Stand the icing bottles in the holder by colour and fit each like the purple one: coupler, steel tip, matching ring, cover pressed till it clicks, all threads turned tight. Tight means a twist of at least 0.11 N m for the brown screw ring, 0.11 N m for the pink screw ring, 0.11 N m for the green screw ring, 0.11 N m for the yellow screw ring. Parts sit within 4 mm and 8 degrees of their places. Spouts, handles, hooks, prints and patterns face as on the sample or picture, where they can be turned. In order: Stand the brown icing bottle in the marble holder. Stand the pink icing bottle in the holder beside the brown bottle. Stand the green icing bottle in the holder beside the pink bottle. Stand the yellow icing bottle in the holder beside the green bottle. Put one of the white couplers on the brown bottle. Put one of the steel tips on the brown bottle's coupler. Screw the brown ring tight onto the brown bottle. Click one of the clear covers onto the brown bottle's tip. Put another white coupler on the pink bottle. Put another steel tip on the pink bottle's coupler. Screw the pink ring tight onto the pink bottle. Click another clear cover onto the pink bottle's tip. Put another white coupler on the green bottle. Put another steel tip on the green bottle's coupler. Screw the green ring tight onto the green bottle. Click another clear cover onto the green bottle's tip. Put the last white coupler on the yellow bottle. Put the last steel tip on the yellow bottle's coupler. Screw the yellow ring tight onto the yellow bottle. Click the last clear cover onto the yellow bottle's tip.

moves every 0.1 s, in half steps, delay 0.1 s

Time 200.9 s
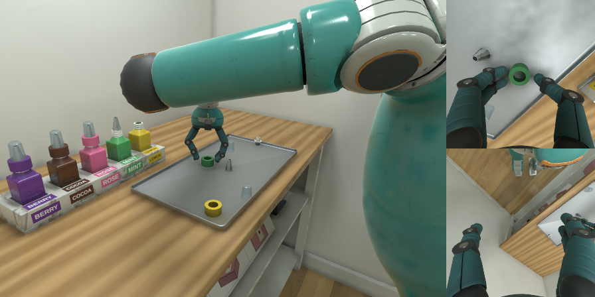C523 R605502424500600500404500471127t500425646i512574647m488574647e668470452 L492585434501600499400501500044t500531646i512470647m488470647e471521363

L500512500
hold
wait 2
Lt500495500i500506500m500506500
hold
Lt500495500
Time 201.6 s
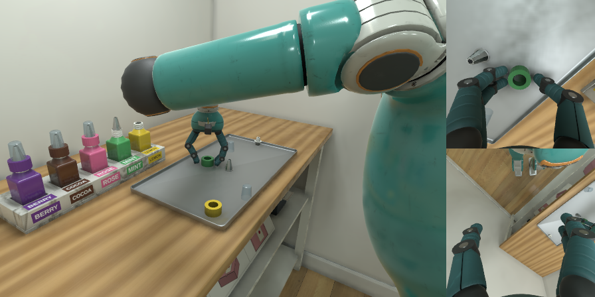C523 R605502424500600500404500471127t500425646i512574647m488574647e668470452 L492587434501600500400501500038t500528646i512473647m488473647e471521363

Lt500495500i500506500m500506500
Lt500495500i500506500m500506500
Lt500495500i500506500m500506500
Lt500497499i500502499m500503499
Lt500492497i500505498m500506498
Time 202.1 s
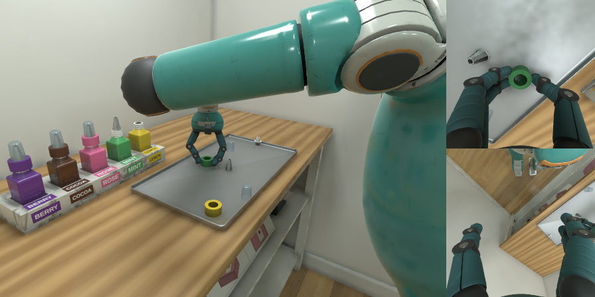C523 R605502424500600500404500471127t500425646i512574647m488574647e668470452 L492587434501600500400501500030t500525646i512478647m488477648e471521363

Lt500487495i500509496m500509496
Lt500485495i500510497m500510497
L497490499i500510497m500511497
L493472499501496502500m500511497
L481456499501488502500
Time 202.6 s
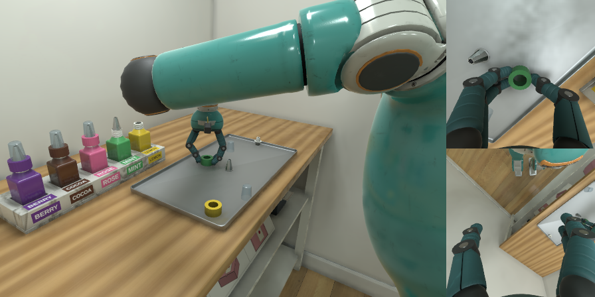C523 R605502424500600500404500471127t500425646i512574647m488574647e668470452 L492584434500600500400500498028t500523645i512478647m488478647e471520362

L465450494500478500500
L451446489500470500500
L444444489500466500500
L440446489500464500500
L441450490500462500500
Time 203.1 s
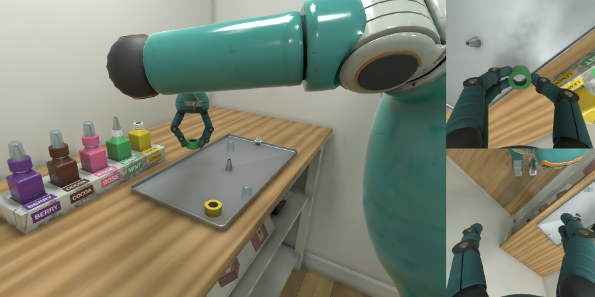C523 R605502424500600500404500471127t500425646i512574647m488574647e668470452 L479570432500600500404500472028t500523645i512478647m488478647e468512358

L443452490500462500500
L440452489500464500500
L440454489500464500500
L440458489500462500500
L440460489500462500500
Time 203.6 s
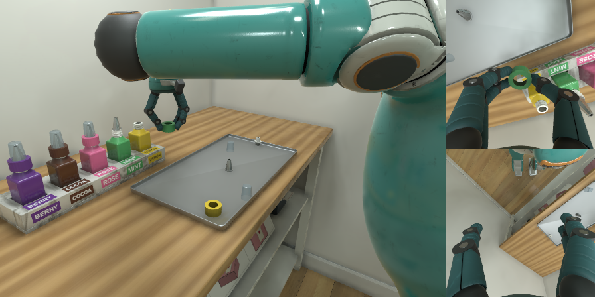C523 R605502424500600500404500471127t500425646i512574647m488574647e668470451 L462557429500600500420500440028t500523645i512478647m488478647e466505355

L440462489500464500500
L442464488500464500500
L442468488500464500500
L443472490501464502500
L440476489499462503500
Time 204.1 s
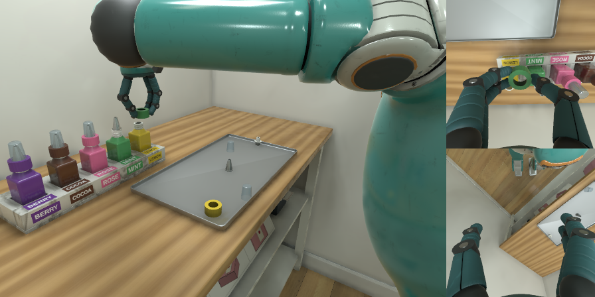C523 R605502424500600500404500471127t500425646i512574647m488574647e668470451 L446548426500600500445500416028t500523645i512478647m488478647e466500355

L444482489498464501500
L450488490500470500500
L460494492500476500500
L470498495500482500500
L483504498501488502500
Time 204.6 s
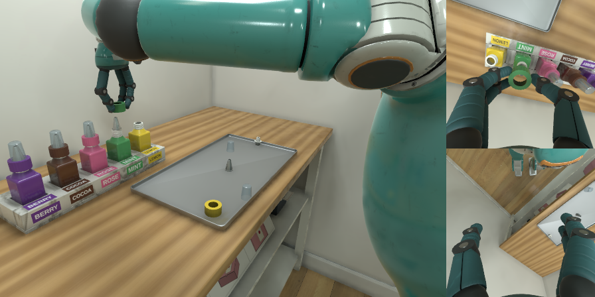C523 R605502424500600500404500471127t500425646i512574647m488574647e668470452 L434545424500600500469500405028t500523645i512478647m488478647e467499358

L493512499
L497514499
hold
hold
hold
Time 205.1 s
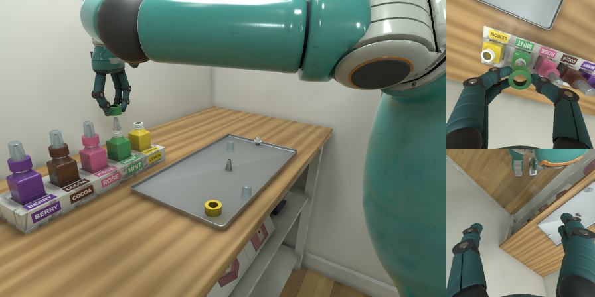C523 R605502424500600500404500471127t500425646i512574647m488574647e668470452 L433547424500600500471500404028t500523645i512478647m488478647e467500358

L502512499
L502526499
L500534500
L501534502
L500534500
